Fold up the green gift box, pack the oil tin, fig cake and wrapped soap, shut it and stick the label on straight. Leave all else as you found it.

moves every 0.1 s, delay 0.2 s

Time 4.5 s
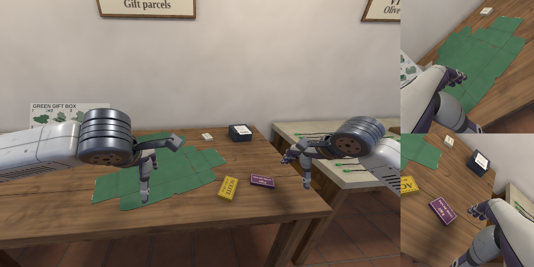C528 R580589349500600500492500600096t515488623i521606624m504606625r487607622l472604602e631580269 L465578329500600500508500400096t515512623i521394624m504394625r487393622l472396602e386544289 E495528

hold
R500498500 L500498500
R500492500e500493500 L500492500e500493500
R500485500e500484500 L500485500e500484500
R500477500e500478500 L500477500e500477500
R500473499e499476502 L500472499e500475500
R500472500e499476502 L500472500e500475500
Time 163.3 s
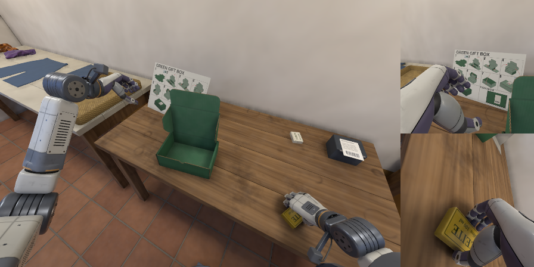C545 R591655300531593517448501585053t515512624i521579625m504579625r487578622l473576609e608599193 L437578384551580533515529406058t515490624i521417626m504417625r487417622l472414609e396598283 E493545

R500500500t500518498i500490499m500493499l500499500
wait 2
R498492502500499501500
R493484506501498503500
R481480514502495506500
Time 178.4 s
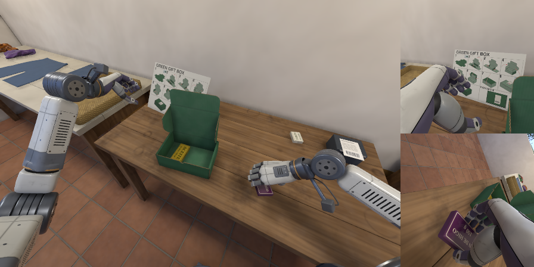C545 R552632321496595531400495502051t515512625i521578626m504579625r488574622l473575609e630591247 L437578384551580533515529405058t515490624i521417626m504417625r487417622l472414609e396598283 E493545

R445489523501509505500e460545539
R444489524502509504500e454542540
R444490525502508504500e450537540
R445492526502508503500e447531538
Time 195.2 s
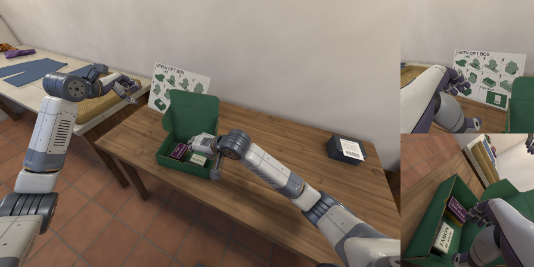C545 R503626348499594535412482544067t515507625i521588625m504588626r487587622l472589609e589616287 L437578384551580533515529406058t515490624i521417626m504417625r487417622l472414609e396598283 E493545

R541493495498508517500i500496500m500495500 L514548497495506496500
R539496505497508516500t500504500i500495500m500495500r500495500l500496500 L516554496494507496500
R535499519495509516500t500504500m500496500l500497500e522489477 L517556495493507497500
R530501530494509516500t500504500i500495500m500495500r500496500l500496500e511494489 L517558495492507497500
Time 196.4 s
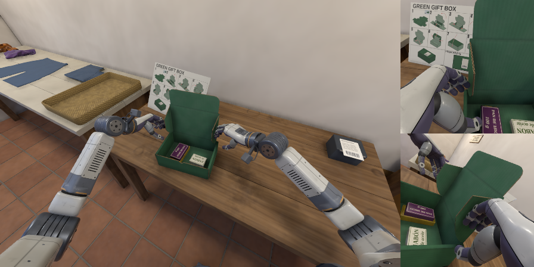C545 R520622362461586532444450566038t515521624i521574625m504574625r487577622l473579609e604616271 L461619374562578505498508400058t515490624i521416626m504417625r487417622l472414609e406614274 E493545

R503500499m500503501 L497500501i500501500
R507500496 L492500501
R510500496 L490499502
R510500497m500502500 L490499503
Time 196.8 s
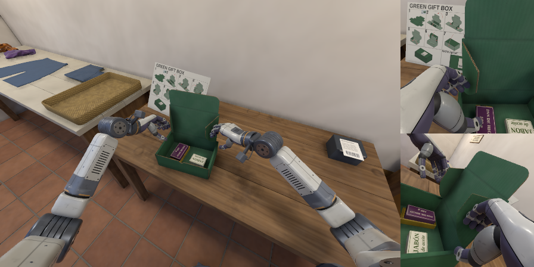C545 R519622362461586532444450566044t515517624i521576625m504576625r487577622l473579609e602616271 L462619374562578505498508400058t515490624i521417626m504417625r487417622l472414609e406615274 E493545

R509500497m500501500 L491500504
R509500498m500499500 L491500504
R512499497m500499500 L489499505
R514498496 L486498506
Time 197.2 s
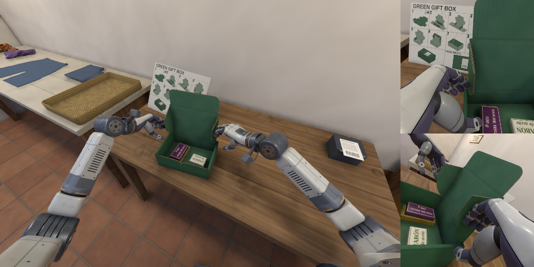C545 R523622360461586532444450566045t515517624i521576625m504578626r487577622l473579609e606615269 L458619375562578505498508400058t515490624i521417626m504417625r487417622l472414609e405614274 E493545

R511499497 L490499504
hold
L499500500
hold
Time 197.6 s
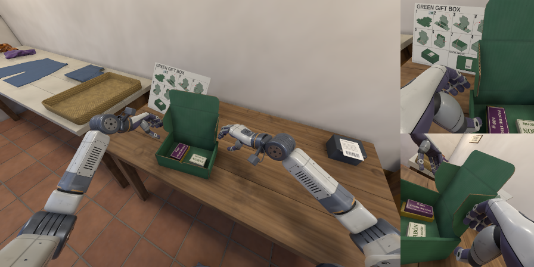C545 R527621359461586532444450566045t515517624i521576625m504577626r487577622l473579609e610612267 L454619377563578505497508400058t515490624i521417626m504417625r487417622l472414609e404612275 E493545

hold
R507508511498497497500t500503500i500499500m500499500r500498500l500498500 L496483506500501499500
R514516522496494495500t501508499i500497500m500497499r500497500l500497500 L493465512500502499500
R518522533496491495500t500503500i500499500m500499500e499487527 L492449519501503500500
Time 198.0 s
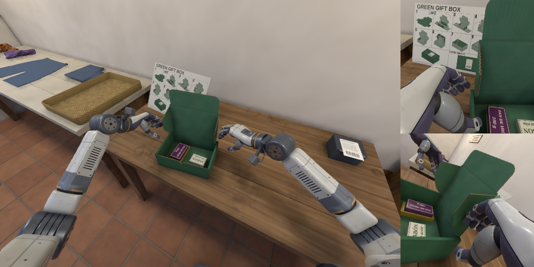C545 R528622360462587531443451566044t515517624i521576625m504577626r487577622l473579609e611611268 L453617377563578505497508400058t515490624i521417626m504417625r487417622l472414609e403612276 E493545

R515524536496489497500t500507499i500496500m500497499r500497500l500497500e489494528 L495447521502504500500
R507524536497487498500t500500501i500500501m500500501 L499443522503504500500
R499523533499486499500t500505500i500497500m500498500r500497500l500497500 L504443523504503501500
R488524528500484501500t500499500i500499500m500499500 L512444524505503502500
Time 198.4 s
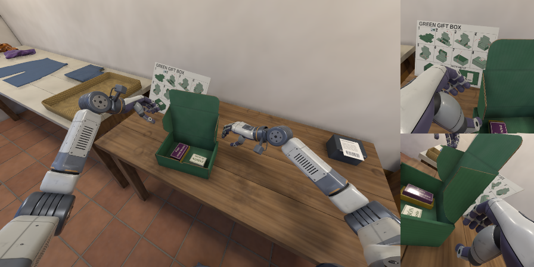C545 R533630371463590522433458561035t515523624i521573625m504574625r488574622l473575609e609608276 L451599384563577504493510401058t515490624i521417626m504417625r487417622l472414609e403603284 E493545

R480523524501483502500t500506499i500495499m500497499r500498500l500498500 L519447525506503504500
R472521519502482503500t500501500i500499500m500499500 L528451524507504505500
R468519514503482503500t500506499i500497500m500499500r500499500l500499500 L536455523508503507500
R466516508503483502500t500499500i500501500 L544463521508503509500
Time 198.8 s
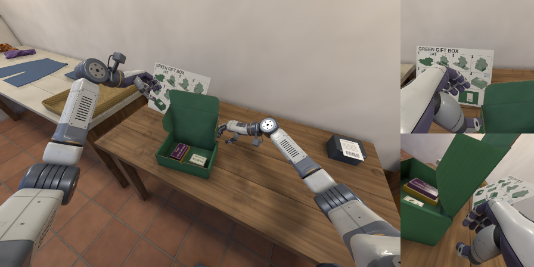C545 R528639382457590513422456545030t515526624i521570625m504572625r488571622l473573609e597609289 L456578393561579506488517402058t515490624i521417626m504417625r487417622l472414609e408589296 E493545

R469513505503486502500t500505499i500497499m500498499 L552472518507503512500
R480507502501491501500t500499501i500499500m500499500 L558484514506503515500
Rt500505499i500496500m500499500 L562496509505502517500
R500500500t501510498i500494499m500497500 L563509504504502519500
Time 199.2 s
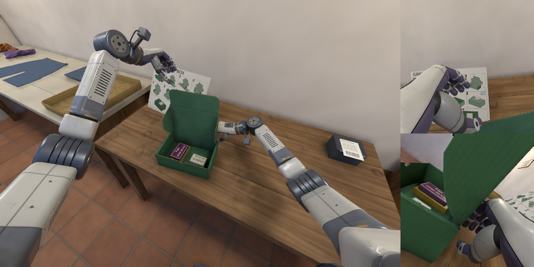C545 R515645385452587506416452525025t515529623i521569625m504571624r488570622l473572609e580608300 L474564401550586511480524405058t515490624i521417626m504417625r487417622l472414609e419575307 E493545

Rt500495501i500501501m500498501 L560519499502501521500e538483509
Ri500504501 L556527494500501522500e533481506
L550531491498500521500e529477504
L538529489498500516500e520480503
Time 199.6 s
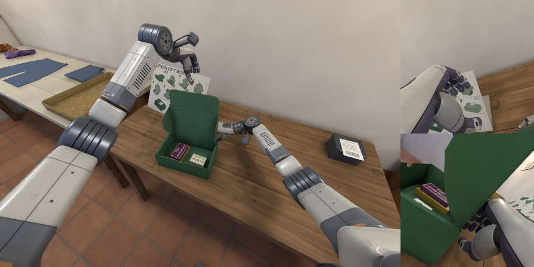C545 R514645385452588505416452524025t516529624i521568625m504569626r488570622l473572609e578608302 L500570402522597514471520406058t515490624i521417626m504417625r487417622l472414609e438565312 E493545

L525523486498500512500e510487501
L508513479499500507500e488495499
L495504471501500502500t500501500i500499500m500499500r500498500l500499500e470501499
L488501466e460506496
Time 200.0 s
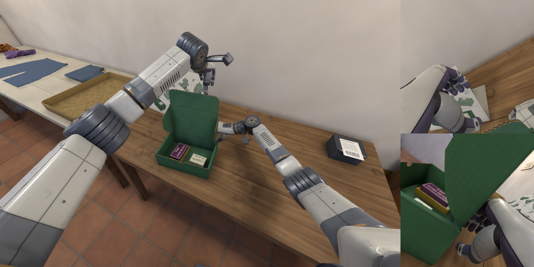C545 R514645385452588505416452524029t515525624i521569626m504569626r488570622l473572609e577608302 L510580396504599512468512406058t515490624i521417626m504417625r487417622l472414609e442559313 E493545

L487502463502500499500t500503500i500497500m500497500r500497500l500498500
L487505460503500498500m500498500
L486509457504500498500t500505500i500497500m500497500r500497500l500498500
L485513456504500498500
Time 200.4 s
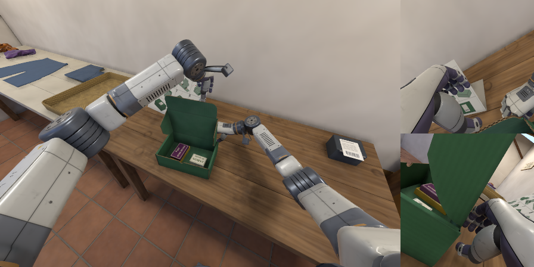C545 R514645385452588505416452524029t515525624i521569626m504569626r488570622l473572609e578608302 L505581382505599516468516407061t515491624i521414626m504414625r487414622l472412609e427563311 E493545

L486516458504500499500t500505500i500498500m500497500r500498500l500498499
L487519461504500499500t500505500i500498500
L489520465504501499500t500506500i500498500m500498500r500498500l500498499
L490521469504501499500t500506499i500498500e477517486
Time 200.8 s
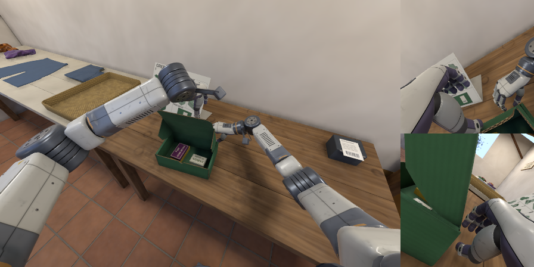C545 R514645385452588505416452524029t515525624i521569626m504569626r488570622l473572609e578608302 L500587366507597522469523408067t515494625i521412626m504412625r487411622l473412609e414572306 E493545

L492521474503500499500e480515487
L495514484502500499500
L498507493t499502500
hold
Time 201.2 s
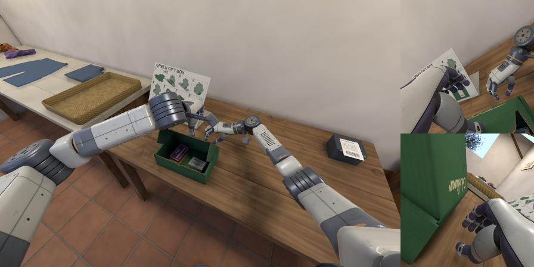C545 R514645385452588505416452524029t515525624i521569626m504569626r488570622l473572609e578608302 L496594356509596527469528409072t515498624i521410626m504411625r487410622l473412610e406577301 E493545

hold
Lt500501500
R501500496 L498502495500502500500m500499500l499496499
R503500489 L495507486501504500500
R506500483 L492511478502507499500i500499500m500499500r500499500l499496499
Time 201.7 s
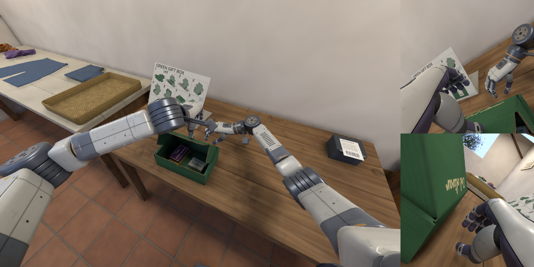C545 R514645385452588505416452524029t515525624i521569626m504569626r488570622l473572609e578608302 L496594356509596527469528409073t515498624i521410626m504411625r487410622l473412609e406578301 E493545

R506499481 L491512474502508499500l500498499
R505500485 L490516474502507499500t501503500i500498500m500498500r500498500l500498499
L491524475503504499500
L491534477504502498500t501505500i500497500m500497500r500497500l499495498
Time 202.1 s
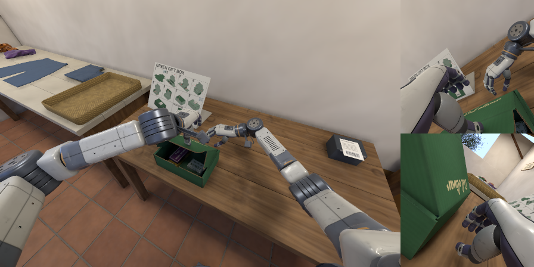C545 R516645380452588506415452524029t515525624i521570626m504569626r488570622l473572609e583611297 L494597349512595528462530412072t514497624i521410626m504410625r487409622l472409608e400581296 E493545

R499500500 L491540480505501497500e483524472
L491542483505500497500t501506500i500497500m500497500r500497500l499494498
L493544486505500498500
L495543488504500498500t502505500i500498500m500498500r501497500l500496498
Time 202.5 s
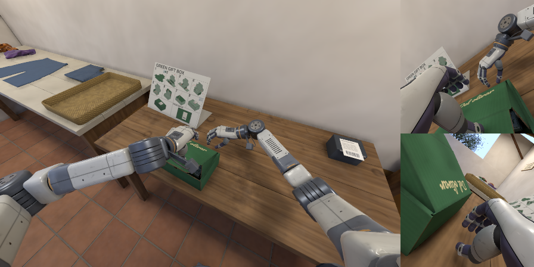C545 R516645378452588505416452525029t515525624i521570626m504569626r488570622l473572609e584611295 L490609339515593532460536416079t514501624i521407626m504407625r487407622l473408608e392589286 E493545

L497539492504500498500
L498528495t501502499r500499500
L499515498502500499500
Lt500500499l500501501
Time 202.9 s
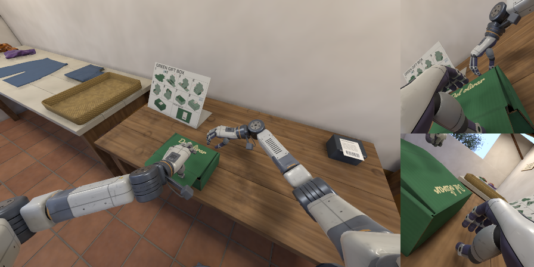C545 R516645378452588505416452524029t515525624i521570626m504569626r488570622l473572609e584611295 L488627335518591538461542418086t516505625i521404626m504405625r488403622l472403606e389600274 E493545

hold
Ll499500500
R501500499 L499501501i500499500m500498500r500499500l500499499
R503500489 L497501500504505498500
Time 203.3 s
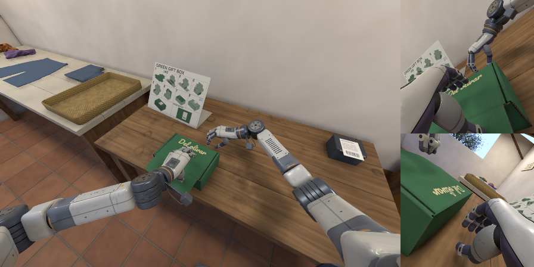C545 R516645378452588505416452524029t515525624i521570626m504569626r488570622l473572609e584611295 L488629334519590539461544419085t516505624i521404626m504404625r487403622l472403606e388601273 E493545

R505500479 L494502499508510496500t499500501l500499500
R502500477 L492507495512509494500t498499501l500499500
R498500484e512502488 L492512493514505492500
R496500492 L493516494515502491500t495501500
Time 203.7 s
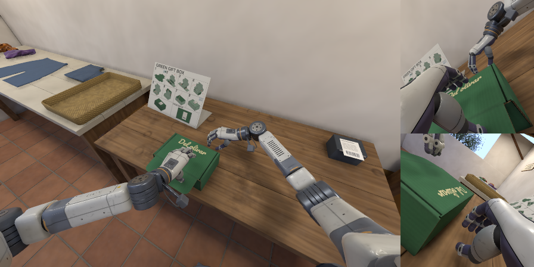C545 R517645374452588505416452524029t515525624i521570626m504569626r488570622l473572609e587613292 L487629334524588542457548423086t518505624i521403626m504403625r487403622l472402605e385600270 E493545

R497501497500500500500 L495518497514500491500t495504499e504527458
L497517500514500492500t494506498
L500513503514500493500t495507498
L500510504t496507498
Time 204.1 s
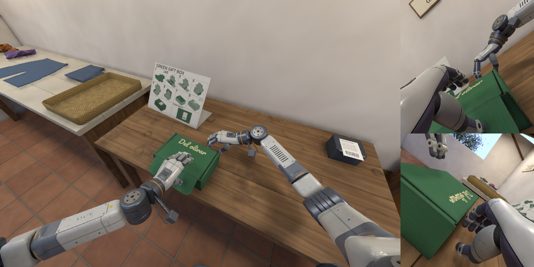C545 R517645369452588506416452524029t515525624i521570626m504569626r488570622l473572609e590614289 L486632332535576555460565436081t517499626i521403626m504403625r487403622l472402606e383607255 E493545

L500506504t496508498i500499499m500499500r500499500
L499499503497499502500i500499500l500499500
L498495501492499504500t498507499i500498500m500498500r500498500l500499499
L496491498488500507500
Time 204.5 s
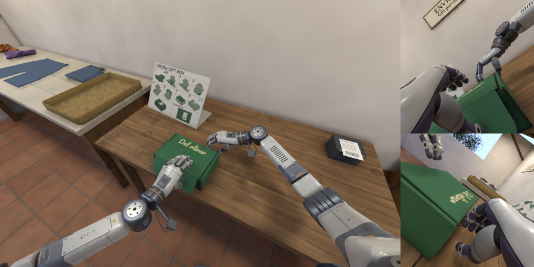C545 R516645369452588506416452524029t515525624i521570626m504569626r488570622l473572609e590614289 L486635332539567563464574444086t514504624i521403626m504402625r487402622l472402606e386614247 E493545

L495489495487500508500t500505499i500497500m500497500r500496500l499496498
L496481494488500508500t501503499
L497474495489500507500t501504499i500496499m500496500r500496500l499494497
L498469497490500507500t502502499e493469530
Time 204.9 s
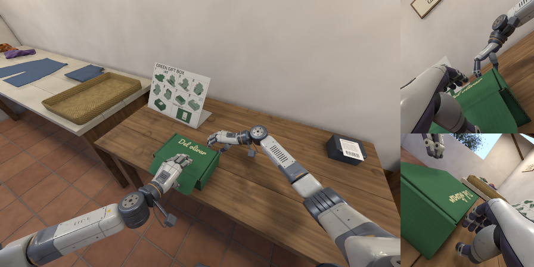C545 R516645369452588506416452524029t515525624i521570626m504569626r488570622l473572609e590614288 L484632330533578553459562433095t512511623i521400626m504400625r487400622l473403606e381605255 E493545

L499469499490500506500t502503499i500496499m500495500r500496500l500496498e496469531
L501469500489500506500
L502469502488500507500t501499501
L504472505487501508500
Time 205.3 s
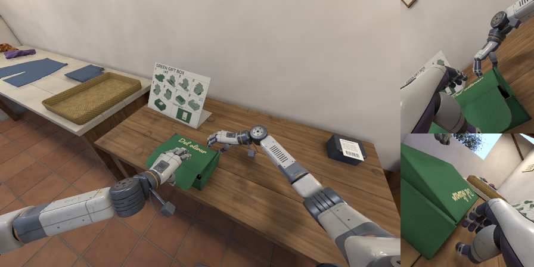C545 R516645369452588506416452524029t515525624i521570626m504569626r488570622l473572609e590614288 L483620328524589539454546424096t515515622i521395624m503395625r487394622l472397603e379591270 E493545

L505477507487501508500t500497501
L504485506490500506500
hold
hold
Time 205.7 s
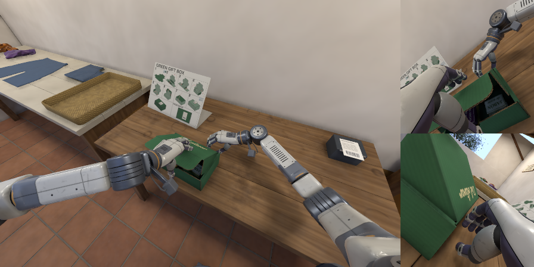C545 R516645369452588506416452524029t515525624i521570626m504569626r488570622l473572609e590614288 L484610330515596524449528419096t515513623i521394624m503394625r487393622l472396602e383580282 E493545

hold
hold
hold
L501501500
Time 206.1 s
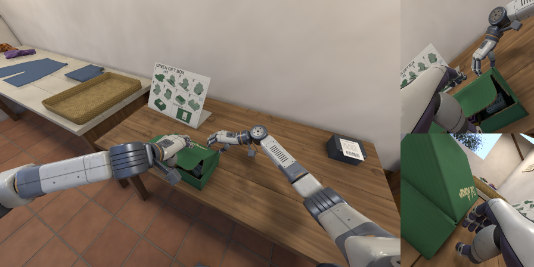C545 R516645369452588506416452524029t515525624i521570626m504569626r488570622l473572609e591614288 L484609330513597522449525418096t515512623i521394624m503394625r487393622l472396602e384580283 E493545

hold
L500501500
hold
hold
hold
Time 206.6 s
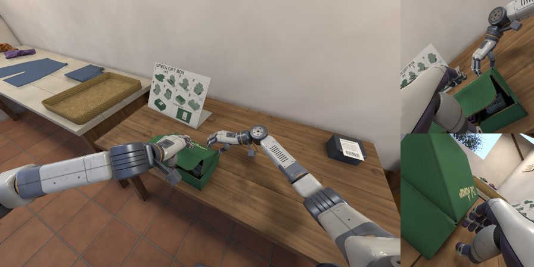C545 R516645369452588506416452524029t515525624i521570626m504569626r488570622l473572609e590614288 L484609330513597522449525418096t515512623i521394624m503394625r487393622l472396602e384580283 E493545

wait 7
L503500507499501501500
R499500501 L506501513498501501500
L507508513500500500500
L505516508503500498500
L503521504506500496500
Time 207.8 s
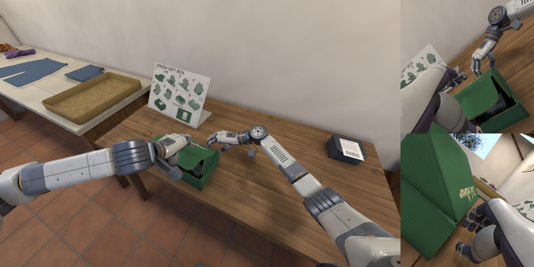C545 R516645369452588506416452524029t515525624i521570626m504569626r488570622l473572609e590614289 L485610333513597520448524418096t515512623i521394624m503394625r487393622l472396602e386580285 E493545

L501520503508500495500e497518486
L502519505509500494500e498519485
L504518508509500495500e500520486
L507518511508500495500e504521489
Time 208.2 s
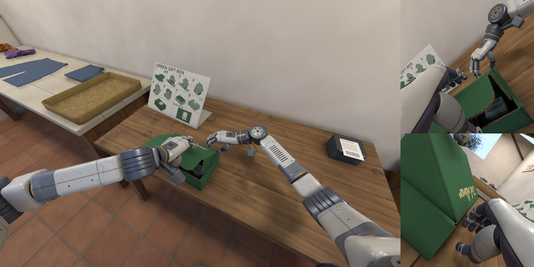C545 R516645369452588506416452524029t515525624i521570626m504569626r488570622l473572609e590614289 L487616335517595527450531420096t515513623i521394624m503394625r487393622l472396602e385586282 E493545

R500501500 L508516513508500495500t500498501e507520492
Ri501500500 L510514516507500496500
L511511518506500497500t501496501
L512510521504499498500t501494502m501501500
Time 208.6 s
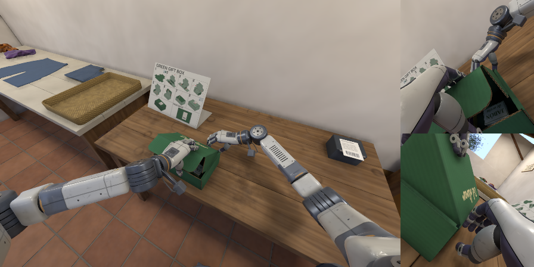C545 R516645370452588506416452525029t515525624i520569626m504569626r488570622l473572609e590614289 L489623339524589538452545425096t515516622i521393624m503393625r487393622l472396602e387595277 E493545

Ri502501500 L512511521502499498500t501492502i500504501
L509510516t500492502i500505502
L504510508t500492502i500506502
L498511497t499494502l499503502
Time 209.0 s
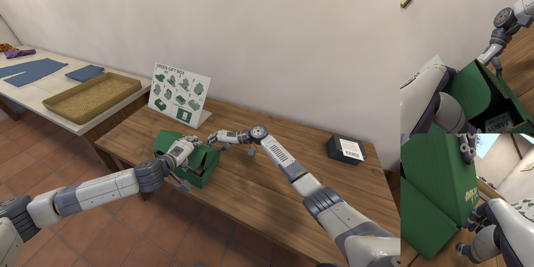C545 R517645371452588507416452526029t515525625i519568625m504569626r488570622l473572609e590614289 L493624345528585544454552428096t516516622i521391623m504394625r487393622l472394601e390598278 E493545

Ri503503501 L492510487495500502500t499494502i500507503l499504502
L487502480494500503500t499494501i500506502l499504503
Ri503503500 L485491477493500503500t500493501i500506502e482482495
L485480476494500503500t500495501i500507502l500503502e482476499
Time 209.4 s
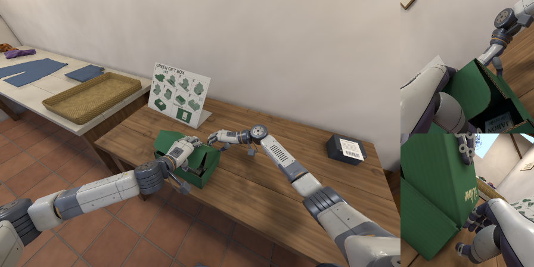C545 R517645370452588506416452526029t515525625i521569626m504569626r488570622l473572609e590614289 L491625342527585544454552428096t515514622i521392623m504394625r487393622l472396602e388599274 E493545

L486476477493500503500t500497500i500507502m500503500r500502500l501501501
Ri501500500 L490474484493500504500t500500501i500502501l501500500
L494473491492500505500m500504500r500504500l500501500
L499476497493500504500t500501501i500499500
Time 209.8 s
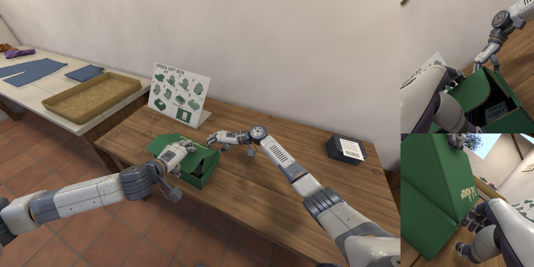C545 R516645369452588506416452525030t515525625i523571625m504569626r488570622l473572609e590614289 L485618333523590537452544424095t515507623i521399626m504395625r487395622l472398604e382590274 E493545

L502479501495500503500t500498501i500502500m500505501r500504500l500502501
Ri500499500 L503482504497500502500t500493501i500501500m500501500
Ri499499500 L503484506t500495500m500505500r500503500l500500501
L503489507499500501500t500498500i499500500m500501500r500503500l500503501
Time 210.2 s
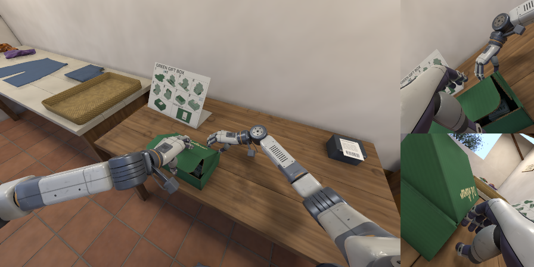C545 R516645369452588506416452524030t515525625i523570625m504569626r488570622l473572609e590614288 L485609332519594530450535421092t515507625i521400626m504399625r487399622l472399604e383583280 E493545

Ri498500500 L504494508t500494501i500505501m500503500r500505500l500505502
L505499508t500498500i500504500m500504500
Ri499500500 L505501508
Li500501499
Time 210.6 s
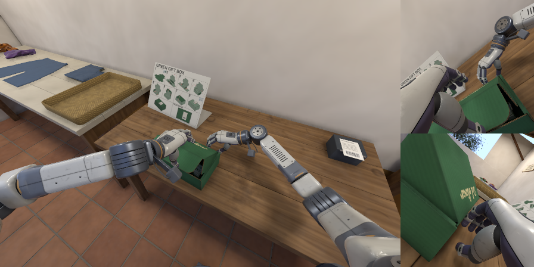C545 R516645369452588506416452524029t515525625i522569625m504569626r488570622l473572609e590614289 L486605334518594529450534420085t515502625i521401626m504401625r487403622l473405607e384581283 E493545

Lt499500500i500499500
L500500500t500492500i500503500m500503500
Lt500498500i500501500m500501500
Lt500493500i500504500m500502500
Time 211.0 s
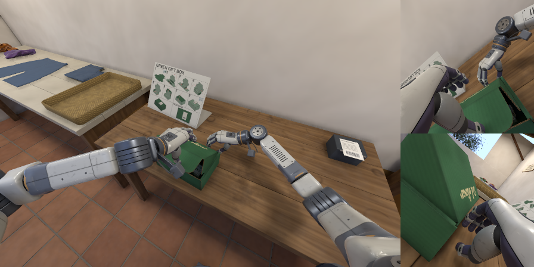C545 R516645369452588506416452524030t515525625i521569625m504569626r488570622l473572609e590614288 L487606336518594529450534420080t515500625i521404626m505405625r487405622l473408608e386581284 E493545

L500501500t500502500i500499500r500503500l499498500
R500500501 L500503498501499499500t500495500i500502500m500503500
L499509496502499498500t500501499i500503499r500504500l500501500
R500500501 L497516492504499498500i500503499e494511487
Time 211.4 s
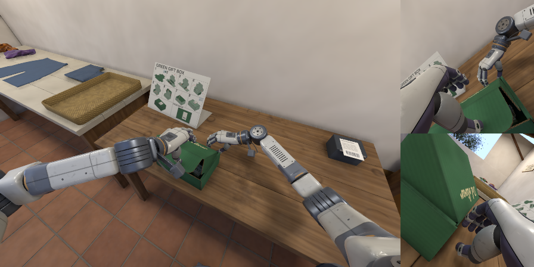C545 R516645369452588506416452524030t515525625i521569625m504569626r488570622l473572609e590614289 L487606336518594529450534420072t515495625i521407626m505408625r487407622l472407608e386582284 E493545

L495521491505500497500i500499500r500503500l500502501
L495524492505500497500t500501500i500501500m499502500
L497526495504500497500
L500526500
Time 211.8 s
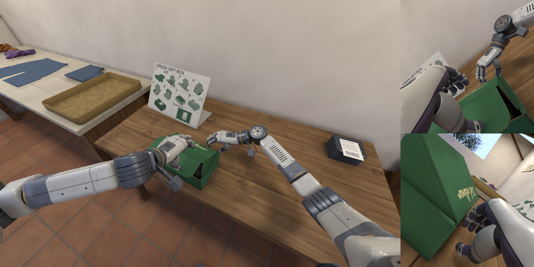C545 R516645370452588506416452524030t515525625i521569625m504569626r488570622l473572609e590614289 L486612334521592534452540422071t515495624i521408625m505410625r487410622l473408608e384586280 E493545

L503525506
L507524512501500500500
L507518511
L504509506
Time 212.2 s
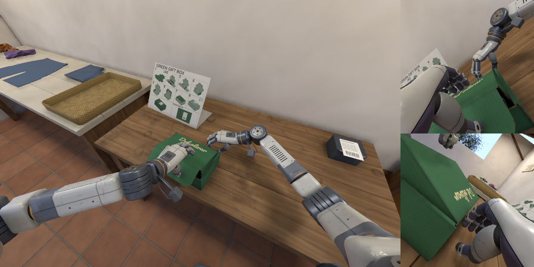C545 R516645370452588506416452524030t515525625i521569625m504569626r488570622l473572609e590614289 L487622334523590537453543423070t515496624i521411625m504411625r487411622l473409609e383593274 E493545

Lt500498500
hold
hold
R501500499 L496506493505500497500
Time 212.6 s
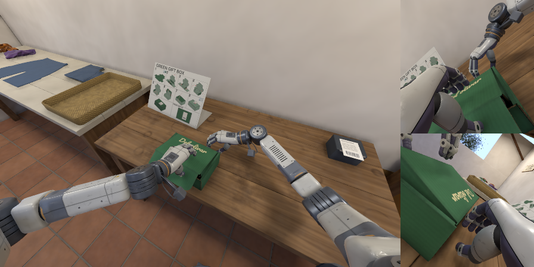C545 R516645370452588506416452524030t515525625i521569625m504569626r488570622l473572609e590614289 L488626336523590537453543423070t515496624i521411625m504411625r487411622l473409609e386595275 E493545

L491511486510500494500
R500500498 L488517482513500492500t500499501
R498499498 L490517485514501491500
R499500498 L497519494514501491500e502528459
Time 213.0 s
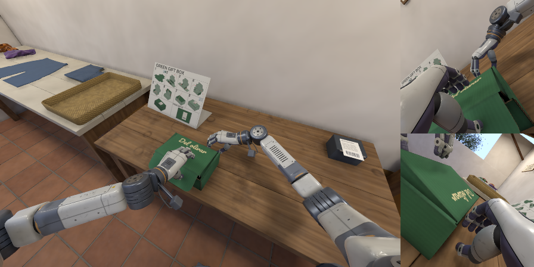C545 R516645369452588506416452524030t515525625i521569625m504569626r488570622l473572609e590614288 L486628333527586544455552427068t515494624i521411625m504411625r487411622l473409609e383599269 E493545

L503519503515500491500e513532464
L506513507514500492500e518531470
L505504507511500493500t500499499e518525476
L504493508505500497500
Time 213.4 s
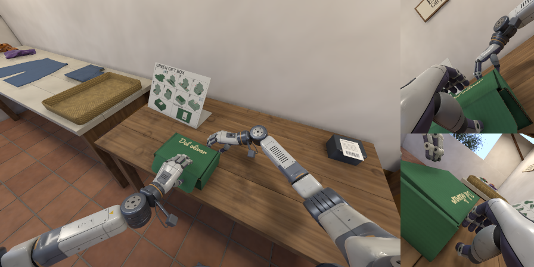C545 R516645369452588506416452524030t515525625i521569625m504569626r488570622l473572609e591614288 L486634332537572559462570439069t515495625i521411625m504411625r487411622l473409609e384609253 E493545

L504486509500500500500
L505479510494500504500
L505477508490500506500t500496500
L506477509487500508500
